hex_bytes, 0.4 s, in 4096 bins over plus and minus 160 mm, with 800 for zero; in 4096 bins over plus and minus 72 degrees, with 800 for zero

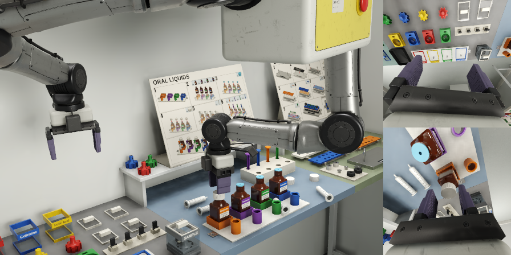R 54 509 1139, 0 100 0, 34 0 -94, 46. L -300 327 985, 0 100 0, 93 0 37, 94. Base. Camera 1486, -1 28 96, 100 5 0

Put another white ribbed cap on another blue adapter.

C2B61278E80B8003A07BA800800800800800800000800800800
